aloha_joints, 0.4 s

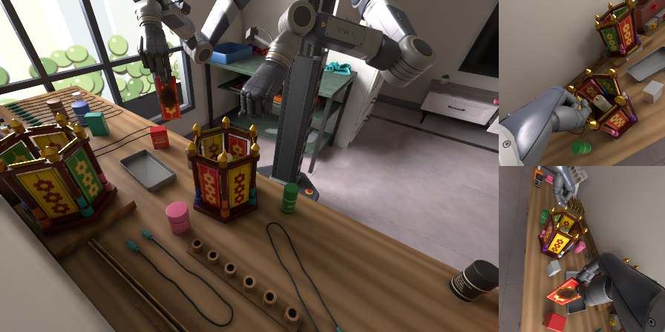R joints 42 46 -34 90 55 -97 -34, 528 -246 1052, 0 0 -100, 70 71 0, 0, tips 15 39 123, 23 50 125, 6 51 125, -10 43 56, -22 42 51. L joints 30 64 -77 92 37 -76 48, 562 67 1022, 1 -2 -100, -99 17 -1, 0, tips 37 -68 102, 19 -44 63, 5 -40 64, -10 -37 59, -22 -37 56. Torso joints 667. Base. Camera 1035 294 1307, -69 -34 -64, -47 88 4
[0.516, 1.118, -1.340, 1.614, 0.645, -1.326, 0.832, 0.00, 0.037, -0.068, 0.102, 0.019, -0.044, 0.063, 0.005, -0.040, 0.064, -0.010, -0.037, 0.059, -0.022, -0.037, 0.056, 0.731, 0.806, -0.592, 1.569, 0.953, -1.689, -0.589, 0.00, 0.015, 0.039, 0.123, 0.023, 0.050, 0.125, 0.006, 0.051, 0.125, -0.010, 0.043, 0.056, -0.022, 0.042, 0.051, 0.667, 0.000, 0.000, 0.000]

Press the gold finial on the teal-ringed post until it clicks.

[0.581, 1.032, -1.342, 1.439, 0.669, -1.026, 0.675, 0.00, 0.035, -0.065, 0.101, 0.019, -0.044, 0.063, 0.005, -0.041, 0.064, -0.010, -0.038, 0.059, -0.022, -0.038, 0.055, 0.731, 0.809, -0.591, 1.570, 0.955, -1.693, -0.587, 0.00, 0.023, 0.088, 0.087, 0.014, 0.017, 0.102, 0.003, 0.023, 0.103, -0.010, 0.043, 0.055, -0.021, 0.041, 0.052, 0.665, 0.000, 0.000, 0.000]
